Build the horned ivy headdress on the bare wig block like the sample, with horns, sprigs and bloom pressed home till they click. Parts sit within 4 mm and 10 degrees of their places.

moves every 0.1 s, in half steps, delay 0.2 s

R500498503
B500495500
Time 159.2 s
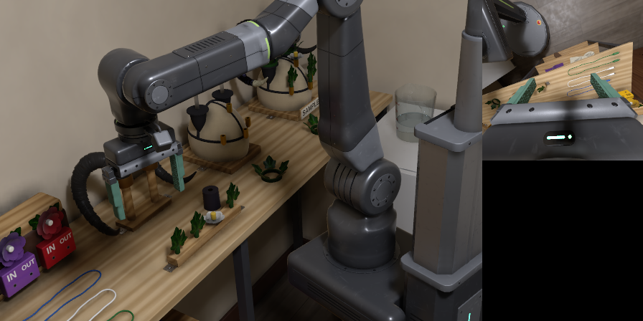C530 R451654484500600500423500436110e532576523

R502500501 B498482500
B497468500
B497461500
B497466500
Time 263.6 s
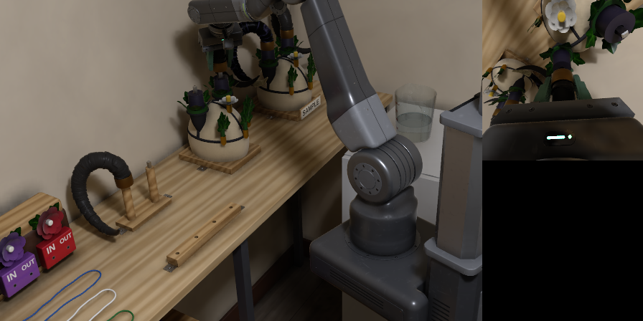C530 R473673680488593535405500468042e526588585

R501510498
R501510498
R501510498
R501508498
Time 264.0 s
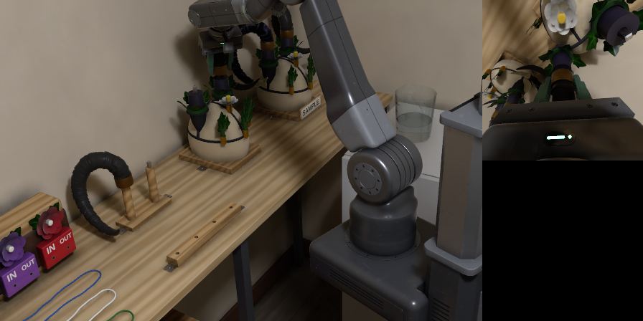C530 R473675680488593535405500468042e526589586

R501508498
R501508498
R501508498
R501512498
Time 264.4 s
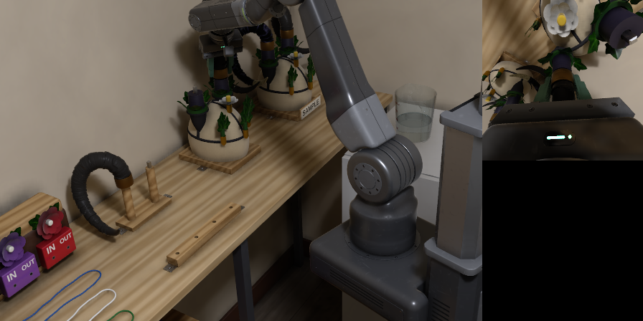C530 R473678680488593535405500468042e525589587

R501516498
R501522498
R501526498
R501530498
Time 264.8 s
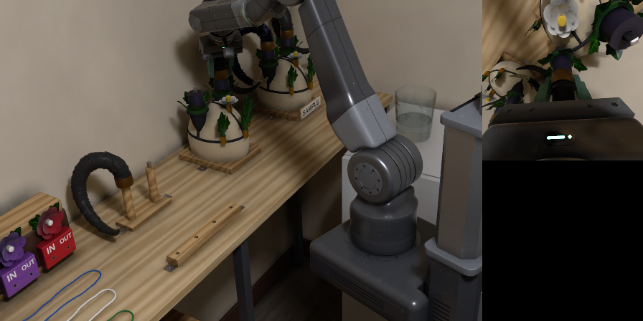C530 R473678680488593536405500468042e525589587

R501534498
R501538498
R499500502500500500500
R500502500498500499500
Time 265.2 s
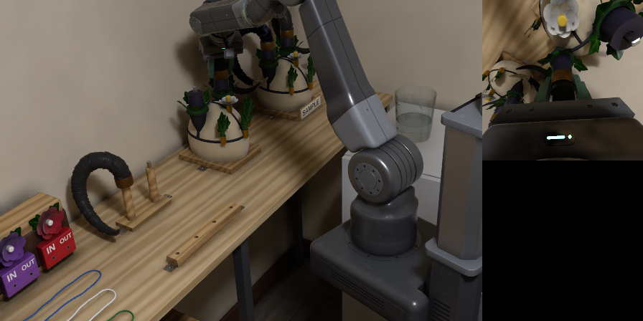C530 R473678680487592537405500468042e525589587

hold
hold
hold
hold
R501502498498500499524
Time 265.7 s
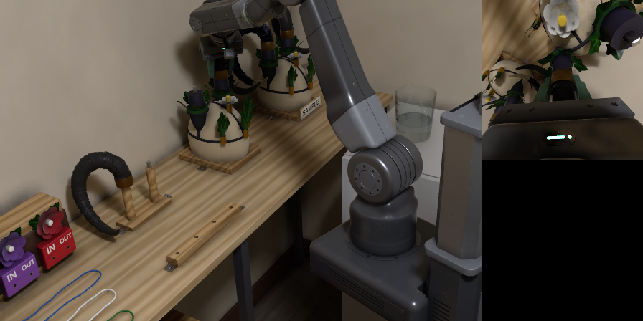C530 R473678680488592537405500468042e525589586

hold
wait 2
R502498497
hold
hold
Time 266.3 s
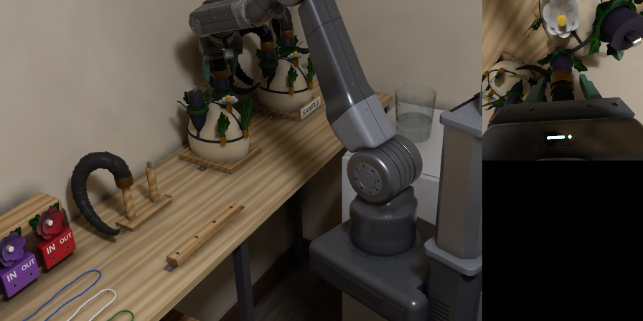C530 R473678680488592536405500468066e525589586

R501500498
hold
hold
hold
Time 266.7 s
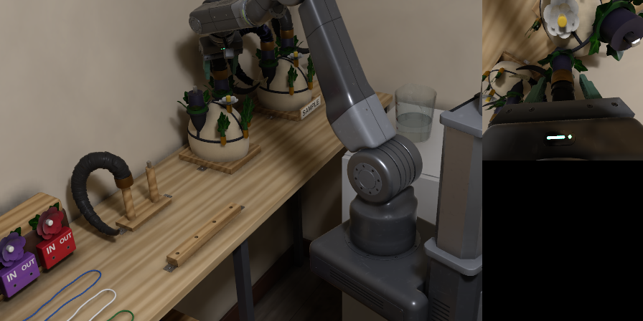C530 R473678680488593536405500468066e525589586

R505486493
R506472487
R508448479
R506434467498498499509
R497438452498490499500
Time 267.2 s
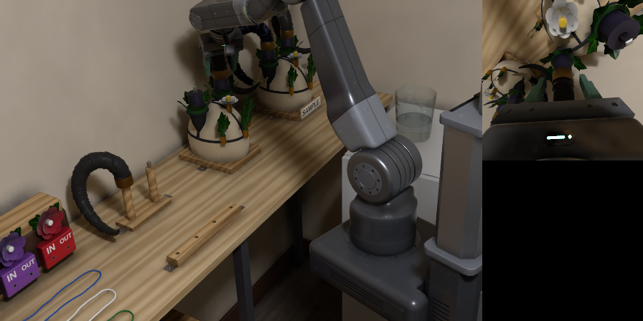C530 R474672678488593536405500468066e528587583

R484458440500482500500
R464488426498474499500
R450512414498466499500
R444524409500462497500
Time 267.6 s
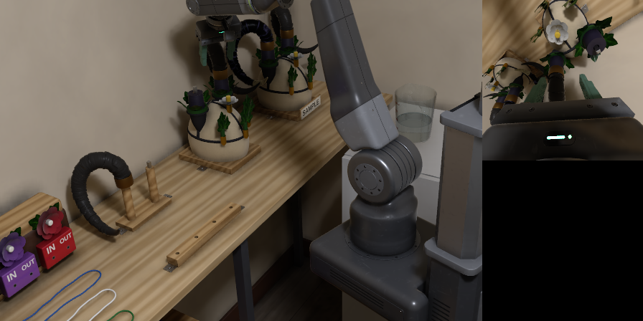C530 R470663665484593534410501456075e532583575

R443526407498462496500
R443526407497462498500
R443526407498462499500
R443526407498462499500
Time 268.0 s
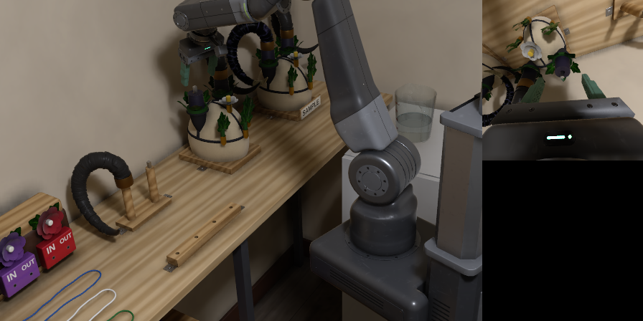C530 R457669646478594527426502432075e530581568

R443526407498462499500
R445526408497462498500
R445526408497462498500
R445526408498462499500
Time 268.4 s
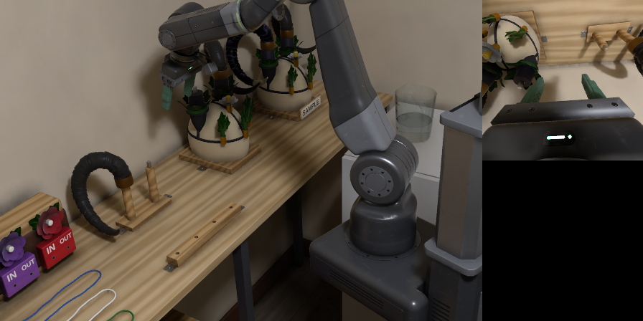C530 R445675628473594520446502416075e528582564

R445526408498462499500
R445526408498462499500
R445526408498464499500
R448526410497464498500
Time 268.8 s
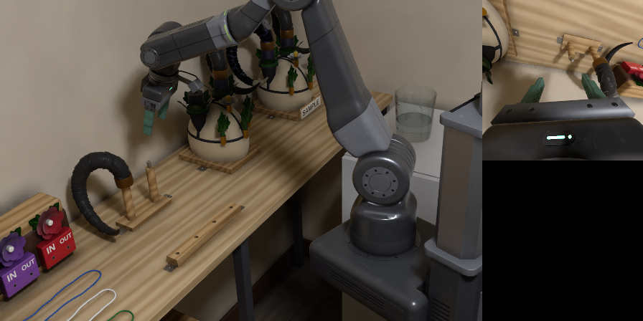C530 R432681608471595511472502404075e522583560

R451530417497466498500
R458540439498474499500
R468546463500484500500
R481538485
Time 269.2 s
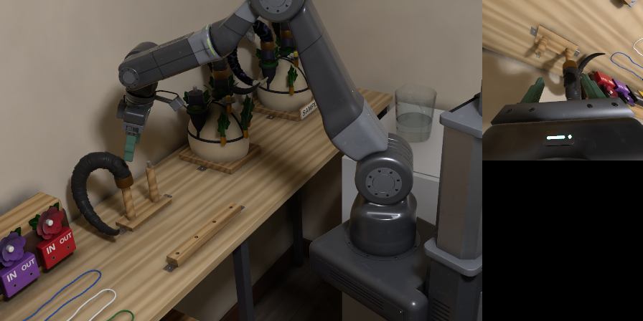C530 R419689588471596501499501400075e511588556

R493526495
R500512500
hold
hold
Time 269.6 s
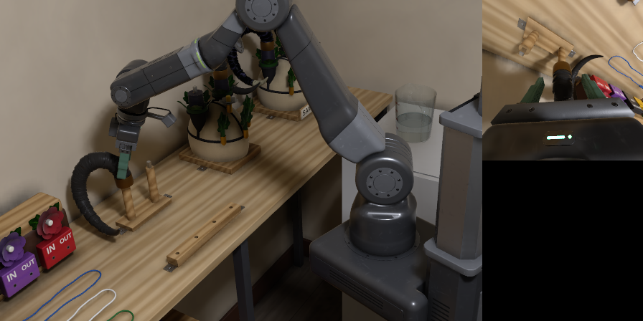C530 R416696586471596501502501400075e506591556

hold
hold
hold
R506496502
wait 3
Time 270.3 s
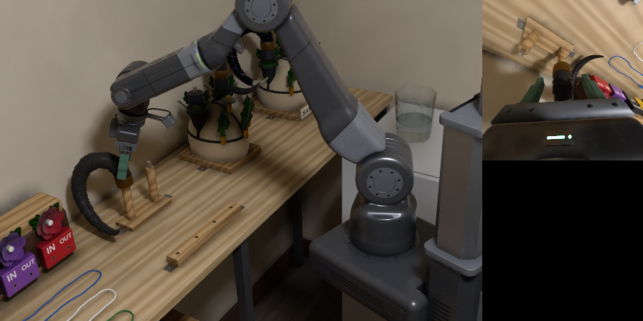C530 R416695586471596501502501400075e507590556

R500510500
R497524500
R494534501
R493536500500498500460
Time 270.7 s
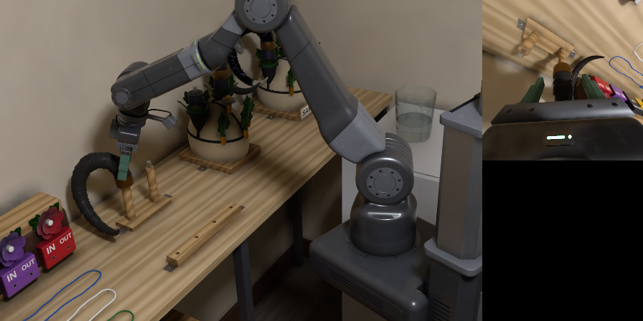C530 R416697586471596501502501400075e506591556

R496530499500498500460
R498516499500500500460
R503506500500500500466
R503500500
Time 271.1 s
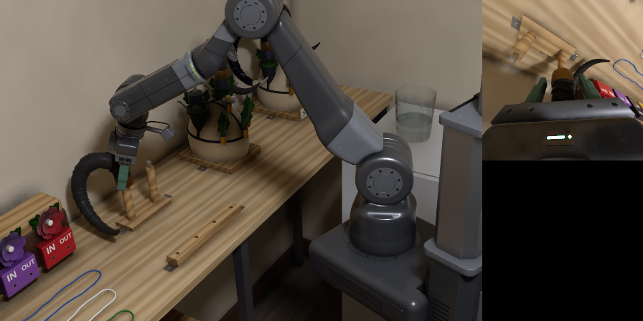C530 R414705586471596500503501400043e501594557

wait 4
R503496500
R503488500
R503470500
R503446500
R503414502500500503500
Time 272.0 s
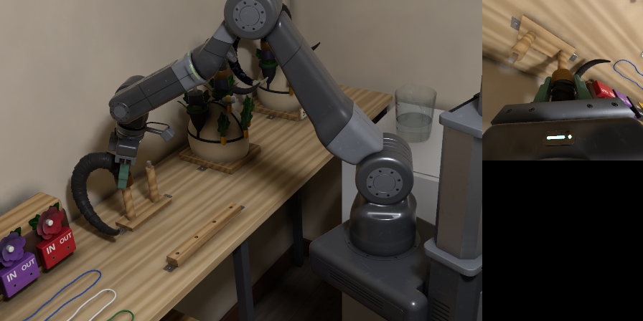C530 R414705586471596500503501400042e501594557

R509416509
R516418526499500502500
R528424544498500503500
R538432561
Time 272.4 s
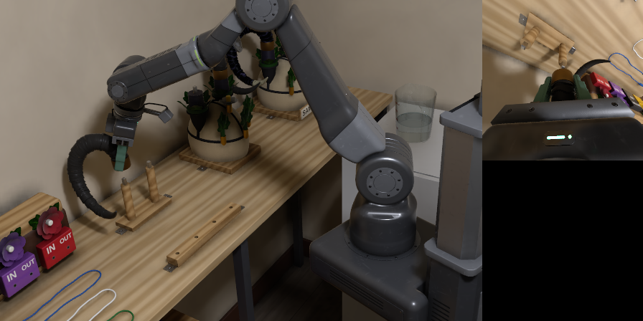C530 R415688588470595501503502400042e510589556

R546440571500500503500
R548450578
R550458579500500503500
R552472583
